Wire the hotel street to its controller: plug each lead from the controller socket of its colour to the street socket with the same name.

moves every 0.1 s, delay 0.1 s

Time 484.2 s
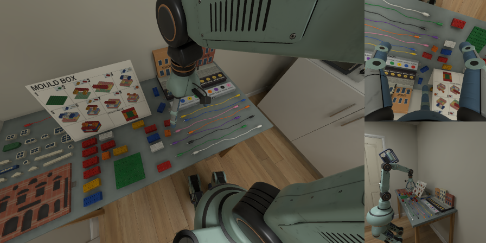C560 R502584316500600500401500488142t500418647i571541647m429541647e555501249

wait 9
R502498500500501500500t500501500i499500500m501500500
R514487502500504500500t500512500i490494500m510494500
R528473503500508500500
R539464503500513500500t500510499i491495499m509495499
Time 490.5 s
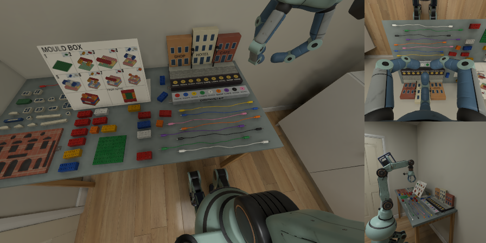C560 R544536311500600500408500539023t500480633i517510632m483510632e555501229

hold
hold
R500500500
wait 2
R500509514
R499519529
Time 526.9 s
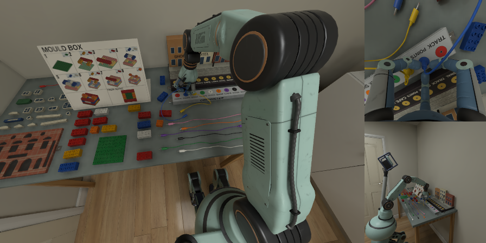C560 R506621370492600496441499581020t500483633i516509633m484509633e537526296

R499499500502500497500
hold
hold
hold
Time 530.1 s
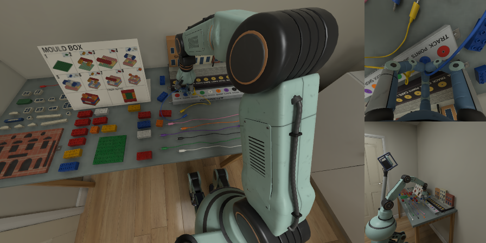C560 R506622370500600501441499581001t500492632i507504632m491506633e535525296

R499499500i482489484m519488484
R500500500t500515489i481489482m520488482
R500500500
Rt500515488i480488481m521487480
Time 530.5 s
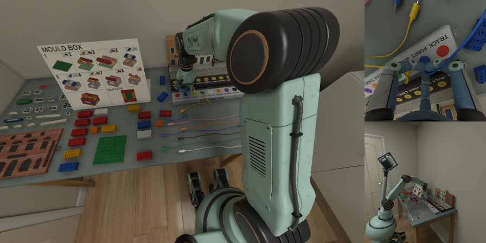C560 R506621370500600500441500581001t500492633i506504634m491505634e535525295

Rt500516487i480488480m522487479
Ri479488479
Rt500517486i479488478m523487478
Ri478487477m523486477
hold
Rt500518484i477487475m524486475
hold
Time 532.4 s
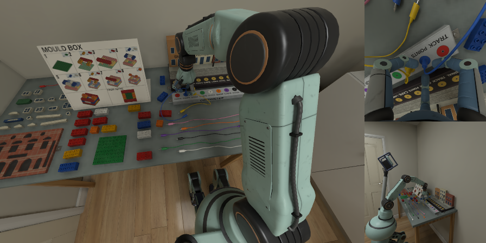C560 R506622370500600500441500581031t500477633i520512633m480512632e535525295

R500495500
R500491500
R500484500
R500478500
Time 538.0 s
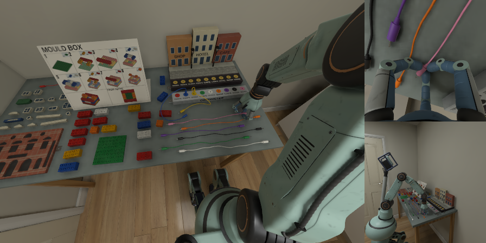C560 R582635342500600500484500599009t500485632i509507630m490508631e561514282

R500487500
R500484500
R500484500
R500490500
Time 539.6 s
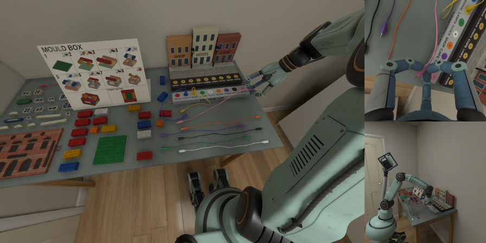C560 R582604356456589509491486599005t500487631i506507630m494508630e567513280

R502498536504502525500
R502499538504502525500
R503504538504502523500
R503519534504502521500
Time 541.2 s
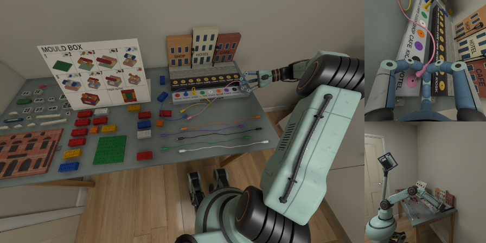C560 R583620382415550518506476597006t500487632i506507630m494508630e591549308

R501503500i492489491m507488491
R500503501
R500503501
R501503501
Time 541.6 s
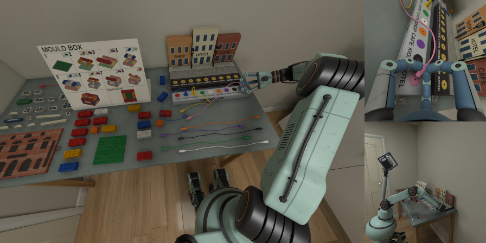C560 R583622382415550518506476597006t500487632i506507630m494507630e592550308

R502503500
hold
Rt500513491i490488488m509487488
Rt500515490i488487486m511486486
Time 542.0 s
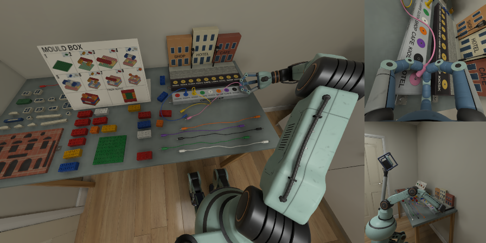C560 R583623382415550518506476597006t500486632i507507630m494507631e592551308

Rt500516489i486486484m512485484
hold
Rt500514491i488487486m511486486
R504502500498502499500t500512493i490488489m508487489
R507501500497503498500t500511494i492489490m507488490
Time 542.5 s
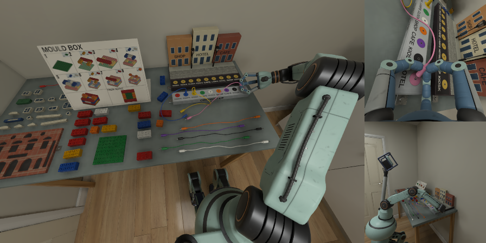C560 R583623382415550518506476597005t500487632i507506630m494507630e592551308

R509501500495503498500t500510494i493490491m505488491
R510502500494503497500t500510494i493491492m504489492
R511502501494503494500t500510494m503489492
R511503501494503492500t500510495i492492493m502489493
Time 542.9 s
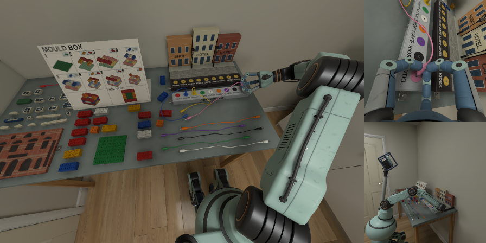C560 R586622382417553518509482598007t500486633i509505630m494508631e593550308

R509504500493503491500t500511494i491494494m506492494
R506503500494503489500i492495495
R503502499496502488500m505492494
R501502500497500489500m505492494
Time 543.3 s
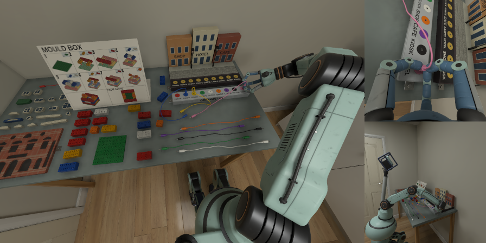C560 R589623382426565516512489599007t500485633i508506630m495508631e591547307

R501503500498500490500i492494495
R500504500498500492500
R500504500499500495500
hold
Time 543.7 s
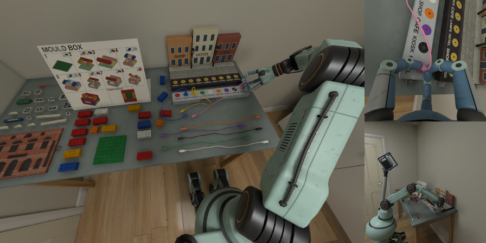C560 R589623382436575514511491599007t500486634i508506630m495509631e587543306

hold
hold
R501502500t500508495i494495497m504494496
R501501500499500499500t500503499i498498499m501498499
R500501500498500496500t500499500i501500500m499501500
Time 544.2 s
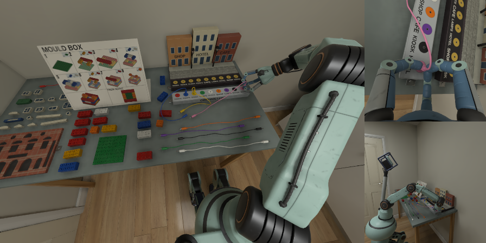C560 R589623382437576514511491599007t500485634i508506630m495509631e586542306

R499500500498500491500t500497500i503502500m497502500
R498499499496500481500t500496499i504502500m496502500
R497497499494500472500
R496495499493499466500m498501500
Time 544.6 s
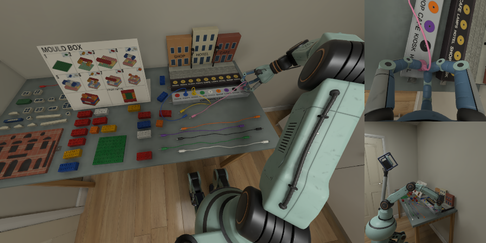C560 R589623382449585511510493599012t500482634i510508630m493510631e582538304

R497493500493499466500t500501500i502500501m496500501
R498493501494500472500i502500502m495500502
R499495501496500482500i502500502m495498502
R500497500498500490500t500501499
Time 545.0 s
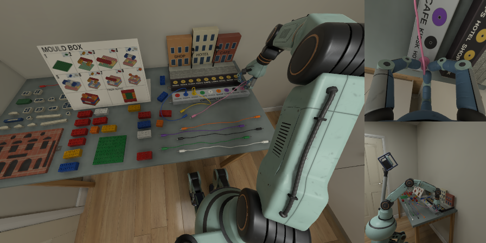C560 R590621382492600502507499600016t500482633i513508631m489511631e569531302

Ri501500501m498499500
hold
Rm499500500
Rt500505500i496498500m504497500
Rm504497500
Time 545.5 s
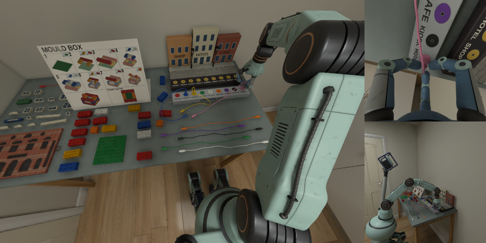C560 R590621382500600500507500600017t500483633i514508632m486509632e567531302

Rt500505500i496497500m504497500
Rt500504500i496497500m504497500
Rt500504500i496497500m504497500
Rt500505500i496498500m504497500
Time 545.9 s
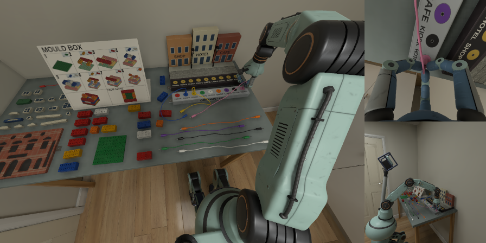C560 R590621382500600500507500600006t500489633i510505633m490506633e567531302

Rt500499500i495498500m499500500
Ri495498500
Rt500502499i499499499m502498499
Rt500509495i492495492m512493492
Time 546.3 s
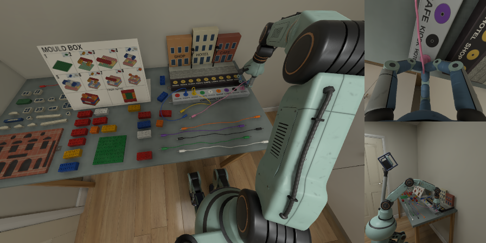C560 R590620382500600500507500600002t500489633i505503633m491505633e567530302

Rt500514490i486492485m518490485
Rt500515489i483491483m519489482
hold
R500501500i483490483
R500502501t500515488i483490482m520488481
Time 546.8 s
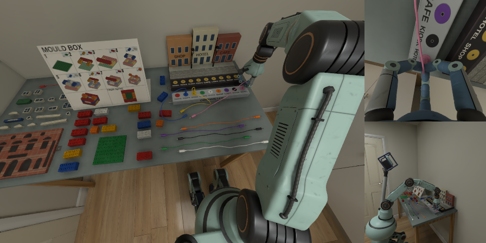C560 R590620382500600500507500600001t500491633i505503633m491505633e567531302

R500503501t500516487i481489480m521487479
R500505500t500518486i479488478m523486477
R500509500t500519484i478487475m525485474
R500512500
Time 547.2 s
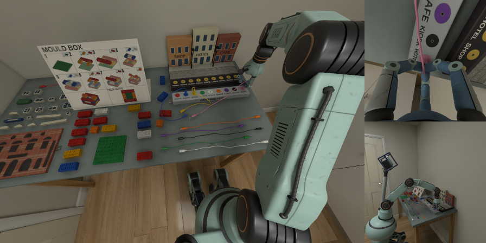C560 R590621382500600500507500600001t500491633i505503633m491505633e567531303

R500515500
R500514500
R501515500
R501516500
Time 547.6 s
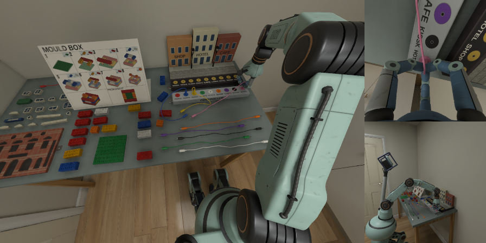C560 R590622382501600501507499600001t500491632i505504632m491506633e567531303

hold
hold
R501512501
R502509501
R502511501
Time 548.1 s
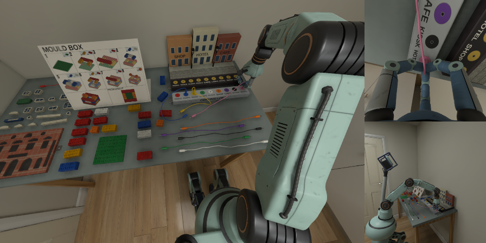C560 R590622382501600501507499600001t500491632i506503632m491506633e567531303

R501514501
R501517501
R502519500
R502520500
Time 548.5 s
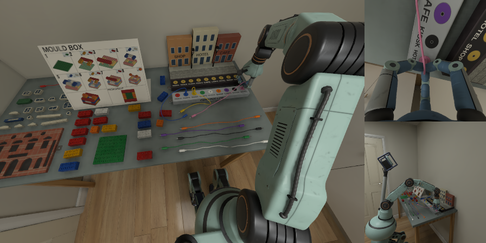C560 R590622383501600501507499600001t500491632i506503632m491506632e567531304

R502519501
R502519501
hold
hold
hold
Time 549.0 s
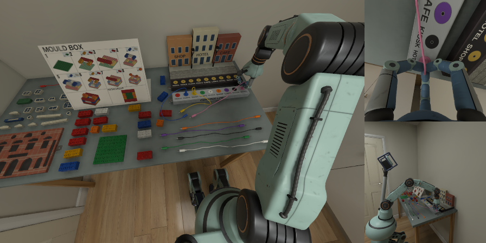C560 R590622383501600501507499600002t500491631i506504632m491505632e567531304

hold
hold
hold
R502508500
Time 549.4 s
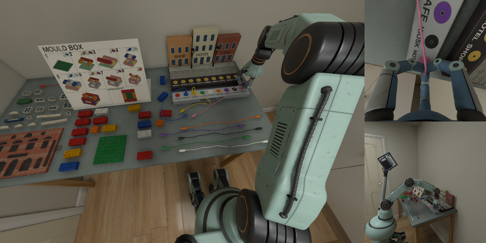C560 R590623383501600502507498600001t500491631i506503631m492505631e567531304

R502499500
R502498500
hold
R501499499
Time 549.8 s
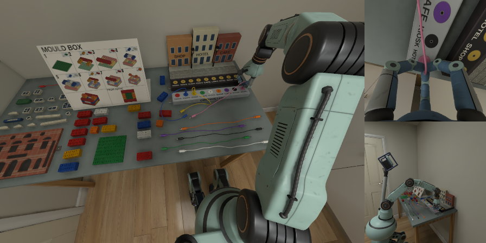C560 R590622382500600500507500600000t500492632i506503632m492505632e567531303

hold
Rm524486475
R501500499t500511490i484491483m517490483
Rt500497497i500500495m502499495
Rt500487501i512507500m490506500
R501499500t500485501i515509501m487507500
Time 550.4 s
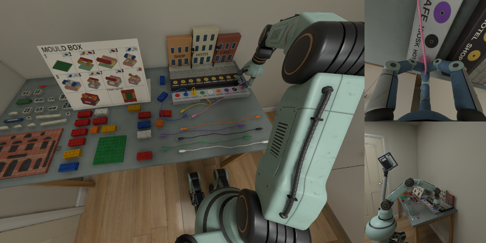C560 R590622382500600501507499600001t500491632i506503631m492505632e567531303

R501495500t500487502m487507502
R500492500t500495500i506504501m494503501
R500486500
R500480500t500501500
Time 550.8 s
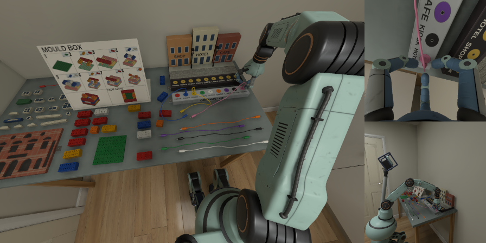C560 R590620382500600500507500600031t500476633i520511632m480512632e567531302

R500474500m501500500
R500472500t500501500
R500478500
R500486500
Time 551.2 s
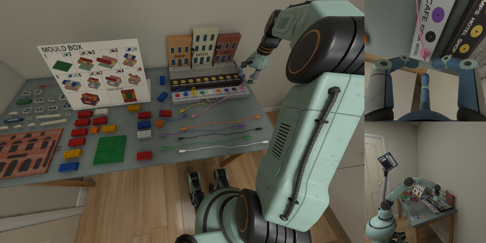C560 R590610382500600500507500600030t500477633i520512632m480512632e566528300

R500493500
hold
hold
hold
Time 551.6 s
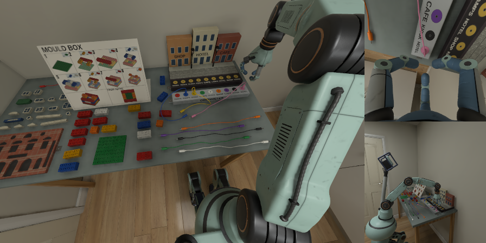C560 R590606382500600500507500600030t500477633i520512632m480512632e566528300

R504500483500498500500t500502499i498498499m502498499
R509501464500496500500t500509495i489493493m511493493
R511500452500495500500t500503498i496498498m504498498
R512501448500493500500t500509496i488493493m512493493
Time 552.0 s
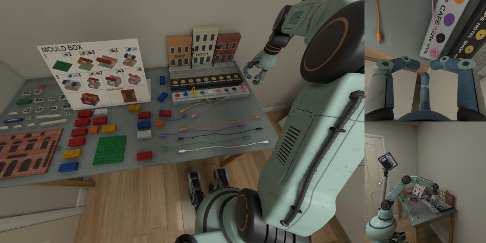C560 R592606372500600500503500600018t500482630i515508629m486508629e566522294

R512503448499492500500t500500501i499500501m501500501
R512508448499492500500t500506498i492496496m507496496
R511518454499493500500t500494504i507504506m492505506
R509527461499494500500
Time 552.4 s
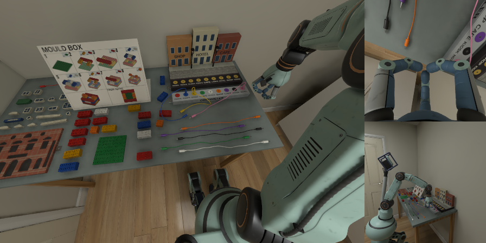C560 R598609349500600501492499600006t500486629i509505627m492505627e563512279

R506528473499496500500t500494503
R504524482500498500500i504502502
R502518490
R501512497
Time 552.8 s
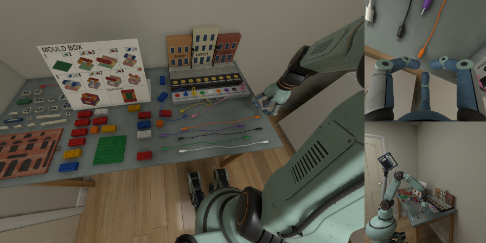C560 R600620338500600501487499599023t500480632i516509633m483510633e563510275

R500507500
R500504501
R500502500
hold
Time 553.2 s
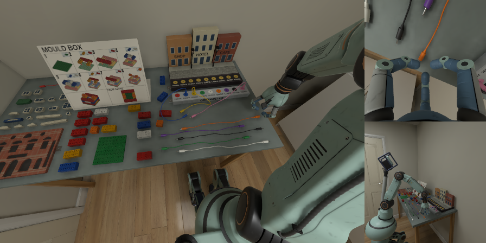C560 R600623338500600500487500599023t500480632i517510633m483510633e564511276

hold
hold
R499507499500498500500
R498515498500497500500
R497518498500497500500
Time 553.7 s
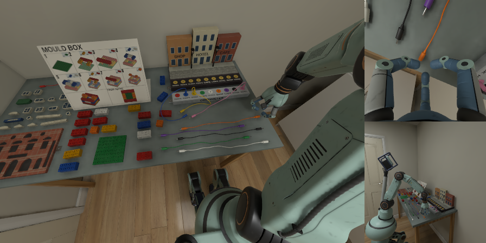C560 R600624338500600500486500599023t500480632i517510633m483510633e564511277

R497518498500497500500
R498517498
R499516499
R500514500
